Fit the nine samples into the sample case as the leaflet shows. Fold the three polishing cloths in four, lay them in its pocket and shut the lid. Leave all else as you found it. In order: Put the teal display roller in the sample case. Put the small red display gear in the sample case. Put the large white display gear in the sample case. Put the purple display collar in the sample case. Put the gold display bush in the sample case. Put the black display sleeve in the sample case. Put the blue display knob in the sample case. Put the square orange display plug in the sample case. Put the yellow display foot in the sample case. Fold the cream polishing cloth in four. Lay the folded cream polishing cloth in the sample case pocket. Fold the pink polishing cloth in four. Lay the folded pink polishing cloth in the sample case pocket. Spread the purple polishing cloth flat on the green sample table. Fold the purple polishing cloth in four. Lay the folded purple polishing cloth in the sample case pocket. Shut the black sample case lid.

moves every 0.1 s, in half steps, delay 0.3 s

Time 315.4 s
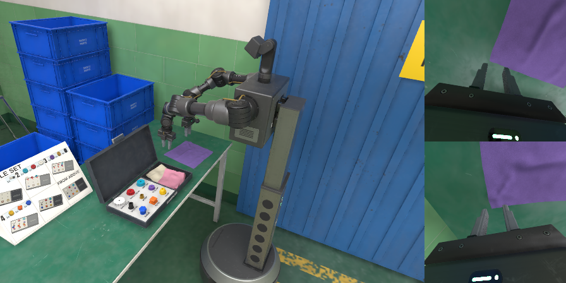C530 R475745696500600500450500414032e523638708 L444745650497599513589509455034e467644591

R514506488500540500500 L521506493496502500500
R515508485500538500500 L522508495496502500500
R515508485500538500500 L522508495497502499500
R513506486500540500500 L524506494496502497500
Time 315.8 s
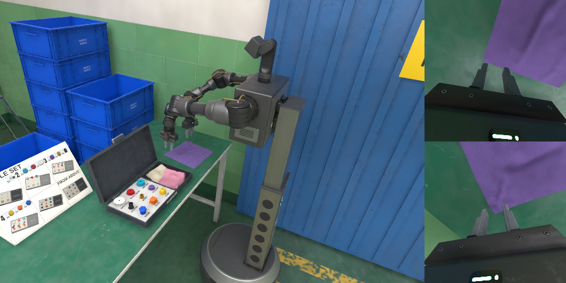C530 R478746693500600500428500431032e525641710 L448746648498599511588507454034e467644591

R516508487500540500500 L521506493
R513508486500540500500 L522506495497502499500
R515508485498538501500 L521508493497502499500
R515506485500538500500 L522506495496502500500
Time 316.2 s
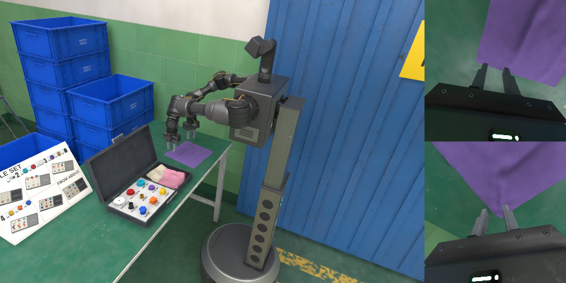C530 R481747690500600500412501453032e527645711 L452747647498600508588505452034e467644591

R516506487500540500500 L521508493496502500500
R513506486500538500500 L520506496497502499500
R516508487500538500500 L519506494497502499500
R515506485500540500500 L522506495497502499500
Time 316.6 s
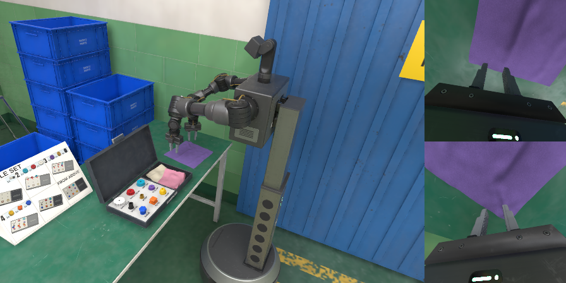C530 R483749687500600500402500479032e529648712 L457749646499600506587504451034e467645592

R515508485500540500500e505510502 L522508495497502499500
R513508486500538500500 L521508493497502499500
R513506486500538500500 L521506493497502499500
R515506485500540500500 L521506493497502499500
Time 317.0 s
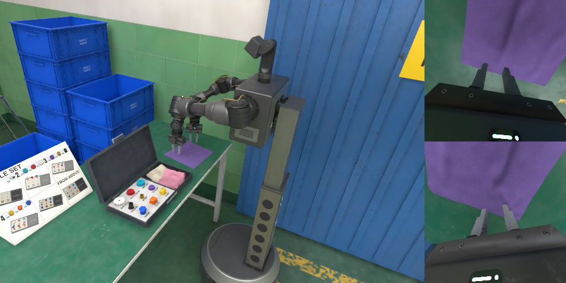C530 R486750684500600500400500507032e531651712 L461750645499600504586503450034e468646592

R515506485500540500500 L522506495496502500500
R516508487500538500500 L522508495496502500500
R514510488498536501500 L520510496497502499500
R513520490500524500500 L517520493
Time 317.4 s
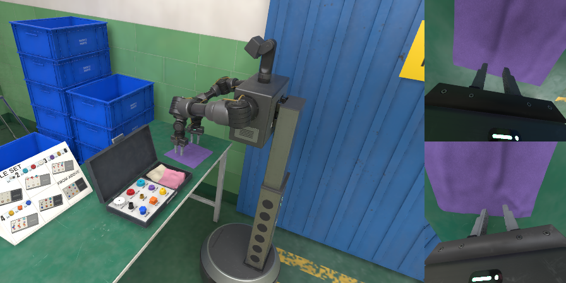C530 R489752682500600500406500533032e533654713 L465752644500600502586502449034e469646592

R510530492 L512530493
R504530495 L505528497e511532499
R502524499 L502522499e511530499
R500516500 L500518500
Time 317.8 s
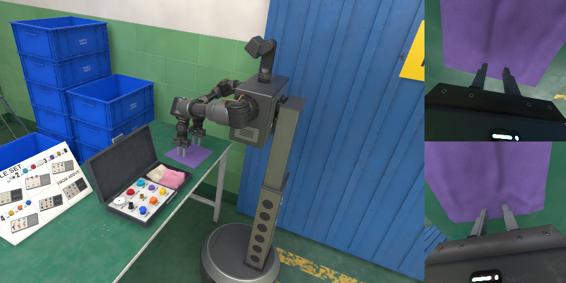C530 R492755679500600500415500552032e534658712 L469755642500600500585500448034e470649593

R500514500 L500516500
R502510499 L500510500
R499504498 L499506498500500500497
L499506498500500500496
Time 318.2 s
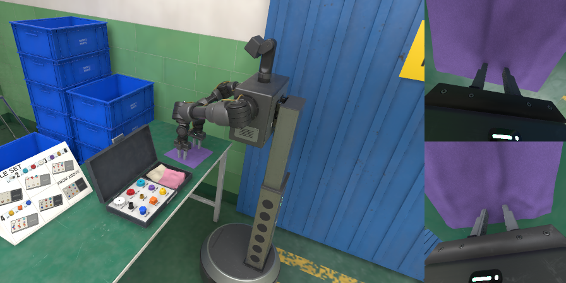C530 R492759679500600500415500552032e534660711 L469760642500600500585500448034e472654593

L500506500500500500509
hold
hold
hold
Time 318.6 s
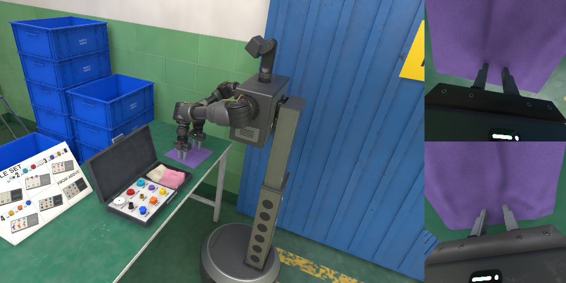C530 R492760679500600500415500552032e534660711 L469760642500600500585500448030e472654593

hold
R500504500500500500494 L499506498500500500494
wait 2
L499506498500500500490
hold
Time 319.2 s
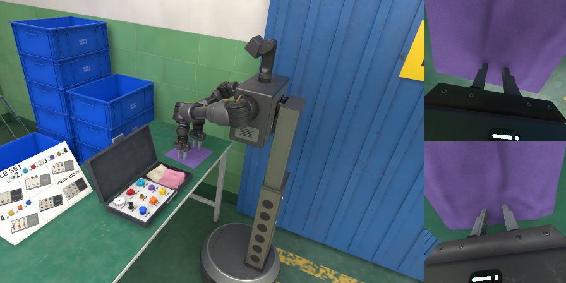C530 R492760679500600500415500552027e534660711 L469760642500600500585500448028e472654593

L499506498500500500510
hold
R498504501500500500503
hold
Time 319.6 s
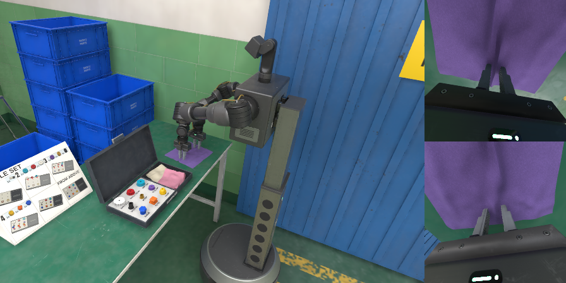C530 R492760679500600500415500552026e534660711 L470760642500600500585500448018e472654593

hold
R500504500500500500497
hold
hold
hold
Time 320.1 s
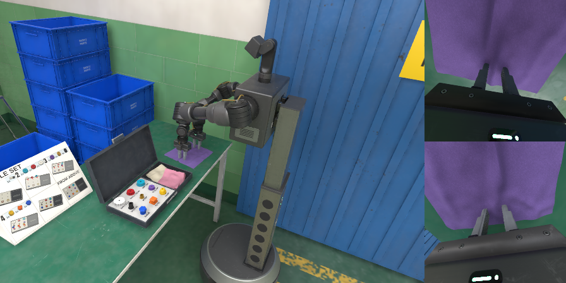C530 R492760679500600500415500552029e534660711 L469760642500600500585500448028e472654593

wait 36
R500504500500500500496 L500506500500500500493
hold
R500504500500500500496 L500506500500500500492
hold
R500504500500500500494 L499506498500500500497
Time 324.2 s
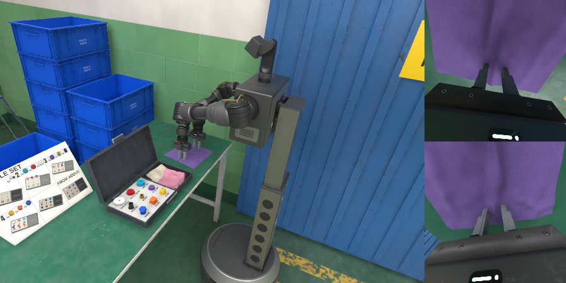C530 R492760679500600500415500552023e534660711 L469760642500600500585500448025e472654593

hold
hold
hold
R498504501500498500496 L497506499500500500495
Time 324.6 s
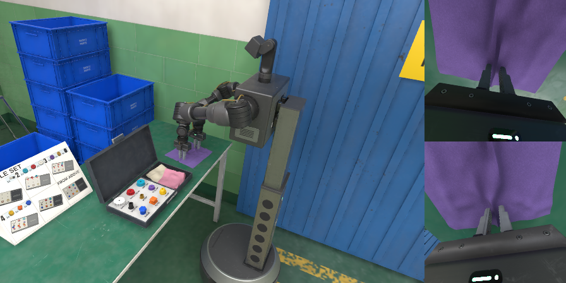C530 R492760679500600500415500552017e534660711 L470760642500600500585500448018e472654593

hold
R498504501500500500500
hold
R500504500500500500496 L499506498500500500496
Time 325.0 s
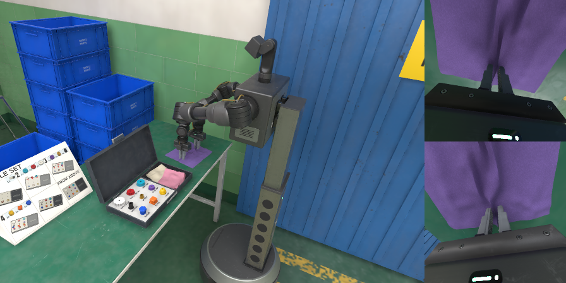C530 R492760679500600500414500552013e534660711 L470760642500600500585500448013e472654593

hold
hold
hold
R500504500500500500497 L499506498498500501497
hold
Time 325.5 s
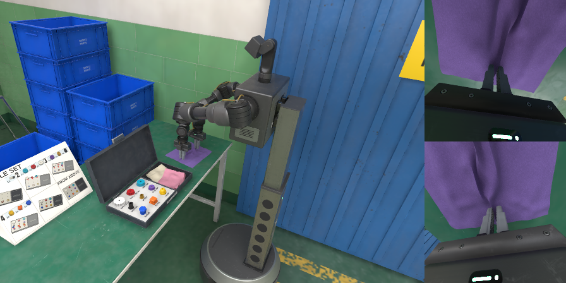C530 R492760679500600500415500552008e534660711 L470760642500600500585500448008e472654593

R498504501500500500505 L497506499500500500505
hold
R500504500500500500495 L499506498500500500495
R500504500
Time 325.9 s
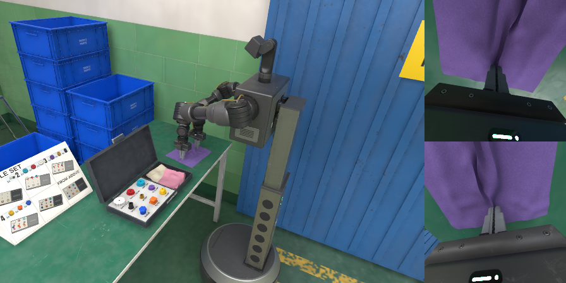C530 R492760679500600500415500552002e534660711 L469760642500600500585500448002e472654593

hold
hold
hold
hold
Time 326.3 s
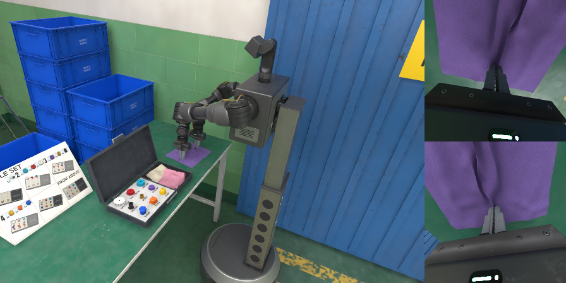C530 R492760679500600500415500552002e534660711 L469760642500600500585500448004e472654593

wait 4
R499490503 L497494499499500498500
R499474503 L497478499
R496452500 L496454497
R497440495 L498438492
R495432491 L497432490
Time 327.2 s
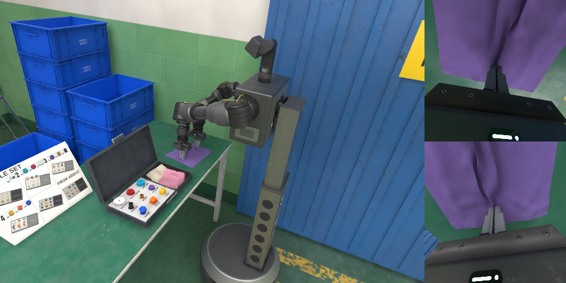C530 R492759679500600500415500552002e534660711 L469759642500600500585500448002e472653593

R495434491e482446508 L497434490499498498500
R487440489499498498500e477440504 L493442488
R485450485e474450494 L490452483500496500500
R485456481499496498500e474456490 L488456479500496500500
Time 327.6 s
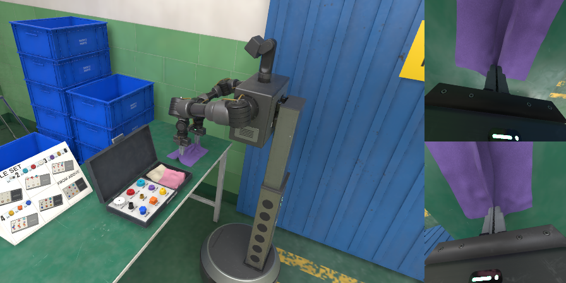C530 R491747678499600500415499552002e533651714 L469747641500600500585500448002e465643589

R485456481500496500500e473452488 L487456477500496500500
R485456481500496500500 L487456477
R485456481500496500500 L488456479500496500500
R486458483500496500500e478462485 L488458479499496498500
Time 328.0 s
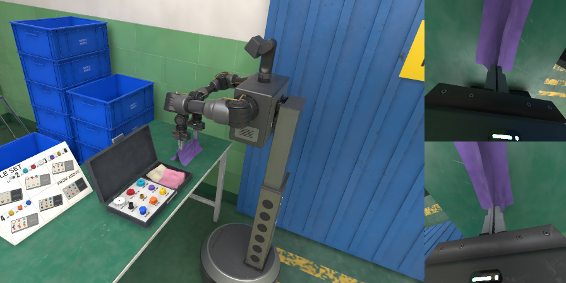C530 R488736675500600500414500550002e528641713 L467737638500600500586500450002e460636584

R484460484500496500500e478452485 L488460482499496498500
R490474490e485464490 L493474488
R497490495
hold
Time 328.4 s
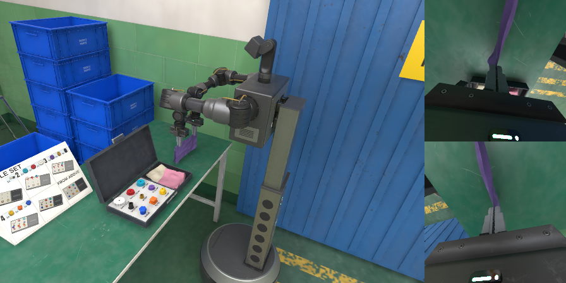C530 R485728672500600500412500548002e524633710 L464728633500600500588500452002e456630579

hold
hold
hold
hold
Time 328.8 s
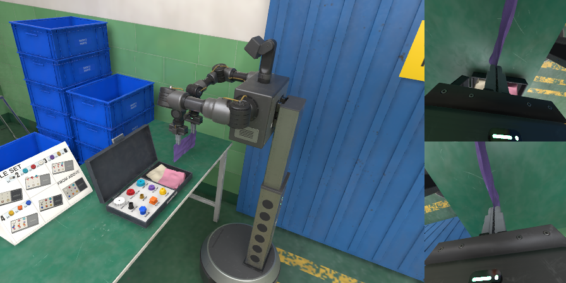C530 R485725671500600500412500548002e523631710 L464726632501600500588499452002e455629579

hold
hold
hold
hold
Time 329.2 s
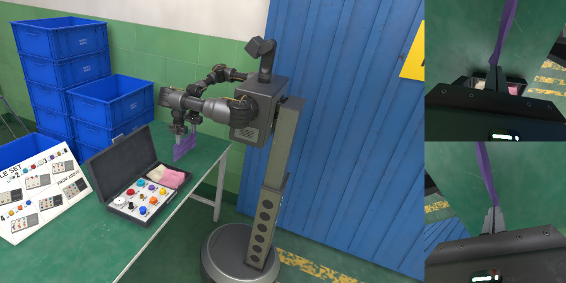C530 R485725671500600500412500548002e523631710 L464726632501600500588499452002e455629579

hold
hold
hold
hold
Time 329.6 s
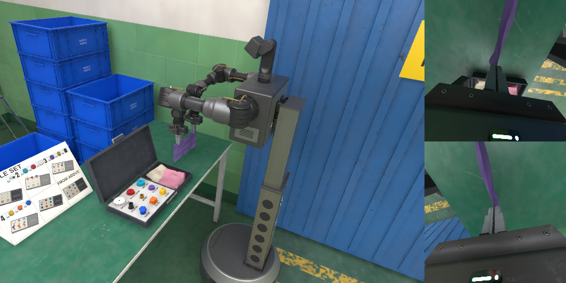C530 R485725671500600500412500548002e523631710 L464726632501600500588499452002e455629579

R505516497 L505516497499500503500
R512532493501500502500 L512530493500500504500
R521538488503500505500 L523538487504500507500
R528534484506500510500 L528534484508500510500
R533534482508500514500 L533534482507500512500
R535532481508500514500 L533532482507500512500
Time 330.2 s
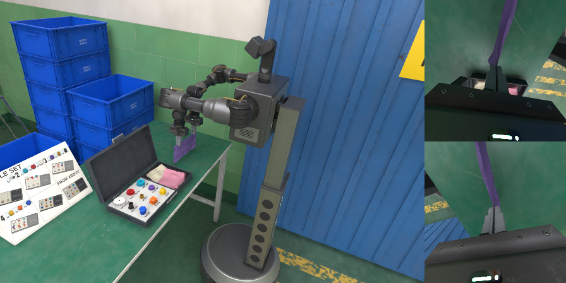C530 R486730670500600500412500548002e524635710 L465730632499600500588501452002e455632579

R534532483507500512500 L536532482507500512500
R534534483507500512500 L533534482508500514500
R533534482508500514500 L533534482508500514500
R533534482508500514500 L533534482508500514500
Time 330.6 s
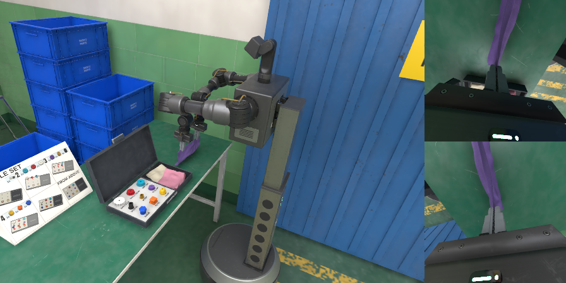C530 R493736666491599505413489547002e525641710 L472736628491599505587510453002e455637577

R533532482508500514500 L533532482507500512500
R533534482507500512500 L533532482507500512500
R533534482507500512500 L533534482506500515500
R533534482507500512500 L534534483508500514500
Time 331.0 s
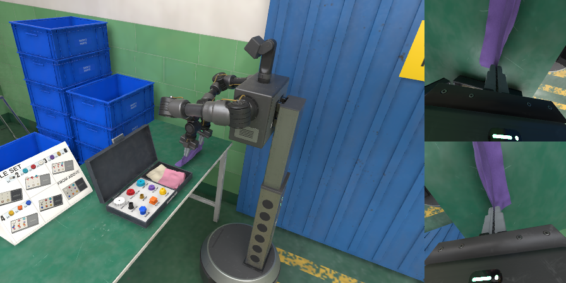C530 R499743663482598510414479547002e526648708 L478743624482598510586521454002e457644578

R533534482508500514500e496542472 L534534483508500514500
R533534482508500514500e496542468 L533534482507500512500
R533534482508500514500e496546463 L535534481506500515500
R533532482507500512500 L530532481505500513500
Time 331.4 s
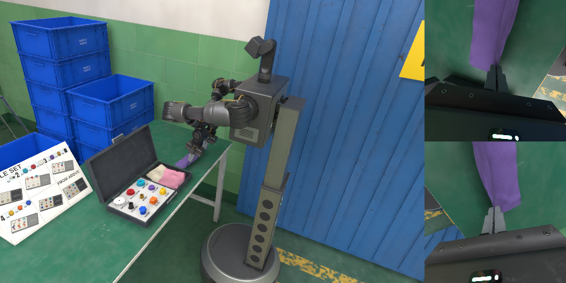C530 R506750659473595515416469545002e526657704 L485750621473595515584531455002e462652581

R521520488505500509500 L521520488505500509500
hold
R500500500
hold
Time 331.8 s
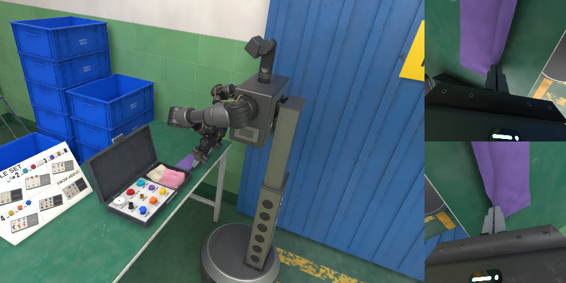C530 R512757656465592519419460544002e525665697 L491757617464591519580540456002e468659585

hold
hold
R502498499500500500510 L503496498500500500510
R503494498500500500522 L505494497500500500522
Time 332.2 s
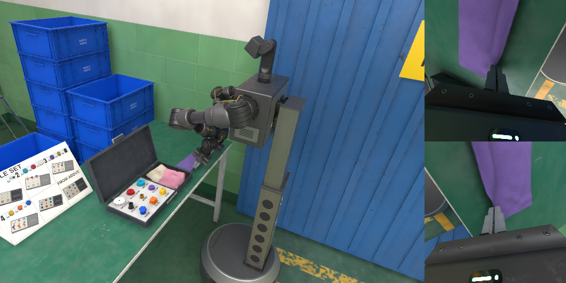C530 R513757656464591520420459544002e525665697 L492757617464591520580541457002e468660585

R507492496e490494490 L507492496
R509490495e481486483 L509490495
R510482494e469476474 L510482494
R511472491500500500504e460468465 L512474493500500500504
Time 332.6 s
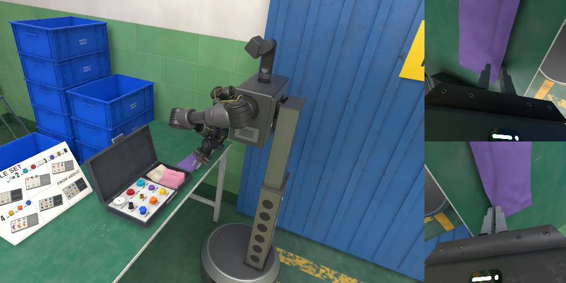C530 R513756655464591520420459544019e524665696 L493756617464591520580541457024e468659585

R510466494e463466466 L509462495e507466528
R505474497 L507458496e506450536
L502470499e507460528
L503488501
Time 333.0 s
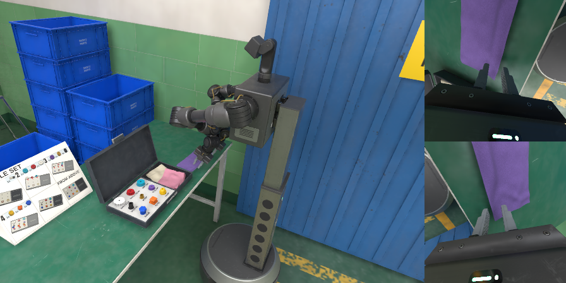C530 R516751654464591519420459543028e518659690 L495751615464591520580541457028e469656588

hold
hold
hold
hold
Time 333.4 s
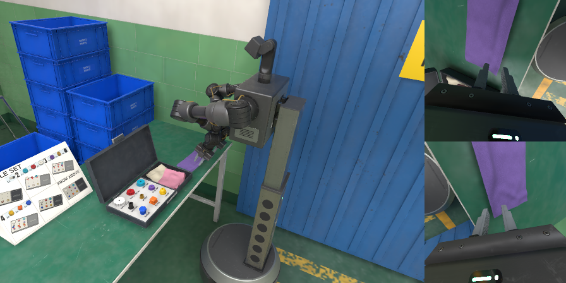C530 R516750654464591520420459544028e516658689 L495747615464591520580541457028e470651592

R507496517497500495500e508478530
R512490534495500491500e516458557 L498498501500498500500
R515486544494500490500e527452577 L497496506499490494500
R514484545493498488500e545462585 L493494513498480485503
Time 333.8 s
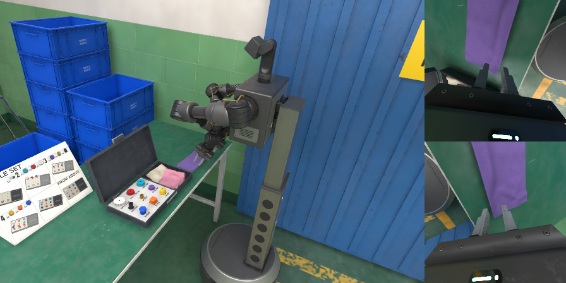C530 R516749655465592519419460544028e517657690 L495747615464591520580541457028e470651592

R501478552492498486500e572470604 L492492514498474480500
R486470558491496484503e583464607 L490490515500474479504
R479466565491494484500 L490490515498474480500
R475466566490492483500 L490490515498474480500
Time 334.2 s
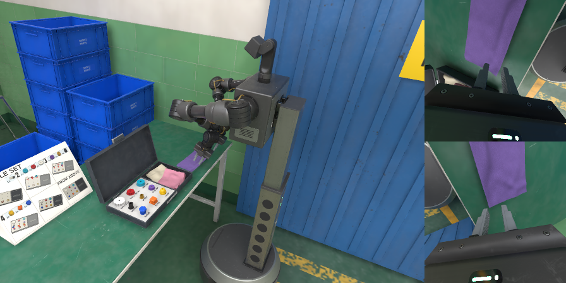C530 R518746664473595515416469545028e525649707 L494746617469594515588534466031e466649589

R477466565490492483500 L492490514498474480500
R478466563492492482500 L492492514501472481500
R478466563493492483500 L495498516501470486503
R477466565493494483500 L497504520501466490500
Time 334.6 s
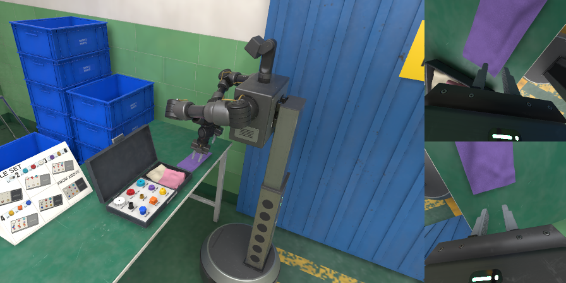C530 R514739677484598508411482542031e539639723 L492744620480598509596521483032e462647584

R478464567493494483503 L501508522501464493500
R479466562493494483500 L501510522500462496500
R487478539494496490500 L501510522500462496500
R494492515 L500508521502464495500
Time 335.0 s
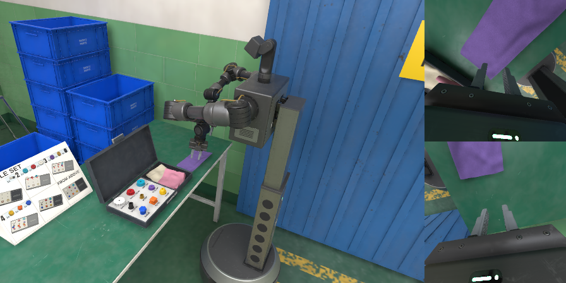C530 R509733690495600502408495538033e545630728 L491745624486599506599513505035e462648583

L500508521502464495500
L500508521502462495503
L501510522502462495500
L499508523502462495500
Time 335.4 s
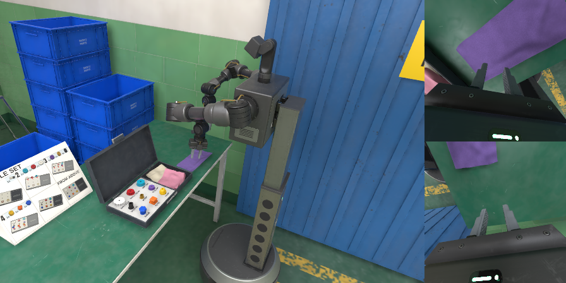C530 R507730695500600499407500537034e546628729 L491746629489599503595509531035e464651585

L499508523500464496500
L499508523501464493500
L501510522501464493500
L498508522502462495500
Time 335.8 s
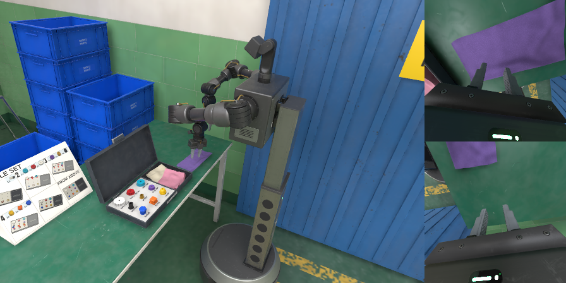C530 R507730695500600500407500537034e546628729 L491748633492600501583506555038e467654587

L501508522500462496500
L501508522500462496503
L501508522502464495500
L500508521502466495500
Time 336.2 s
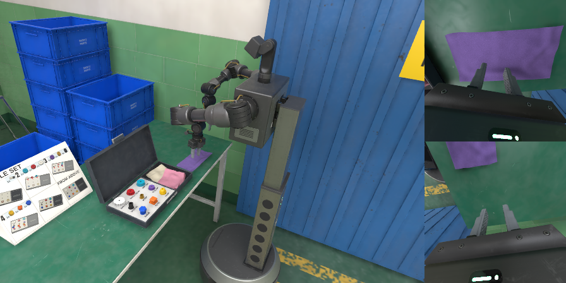C530 R507730695500600500407500537034e546628729 L491750638497600500566503575038e469657588

L500506512501478497500
hold
hold
L500500500
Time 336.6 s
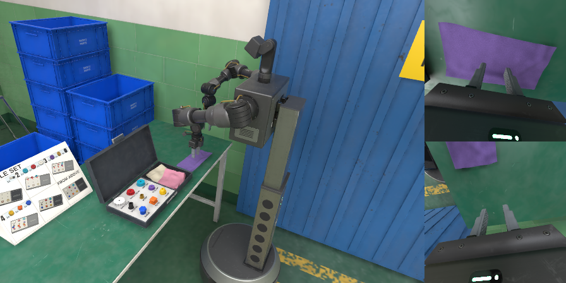C530 R507730695500600500407500537034e546628729 L491752642500600499548500588041e472659590

hold
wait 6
L500518500
L498536501502498499500
L500536500
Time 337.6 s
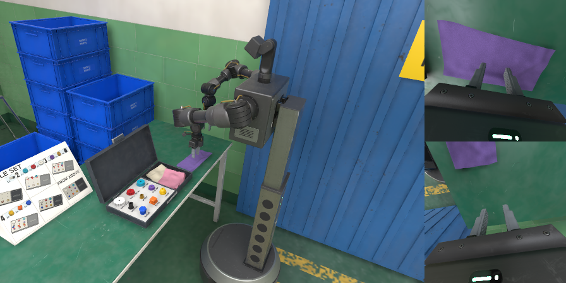C530 R507730695500600500407500537034e546628729 L491752642500600500548500588041e472659590

L499526498
L500518500
L500516500
hold
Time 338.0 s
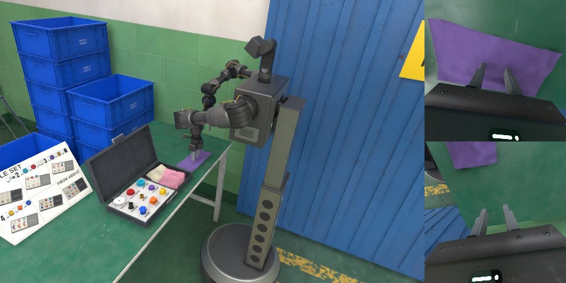C530 R507730695500600500407500537034e546628729 L491758642500600500547500588041e474663590

L502504499500500500497
L500504500500500500496
L500504500500500500508
hold
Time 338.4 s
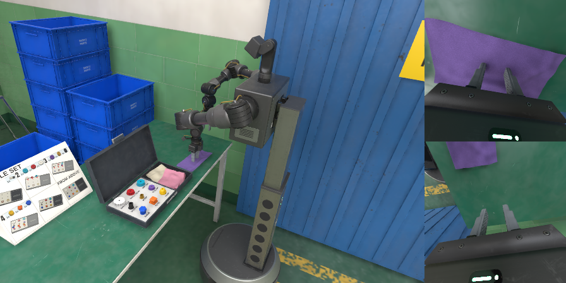C530 R507730695500600500407500537034e546628729 L491759642500600500547500588041e475664590

hold
hold
hold
hold
L499504498500500500493
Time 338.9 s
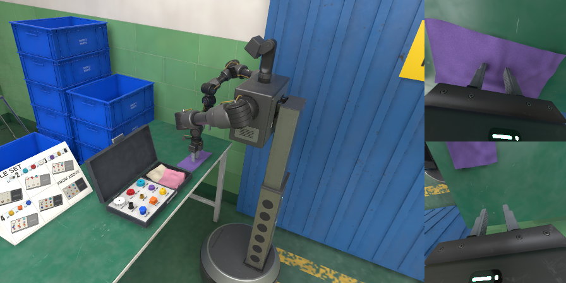C530 R507730695500600500407500537034e546628729 L491759642500600500547500588039e475664590

hold
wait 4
L499504498500500500494
hold
hold
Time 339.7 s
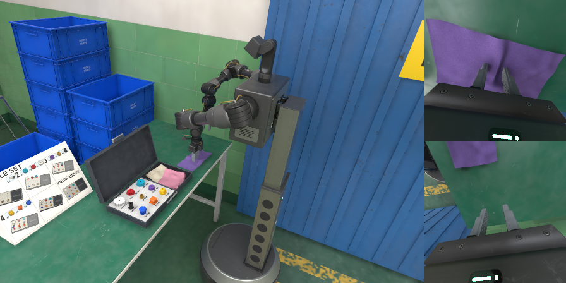C530 R507730695500600500407500537034e546628729 L491759642500600500547500588032e475664590

hold
L499504498499500498495
hold
L500504500500500500500
hold
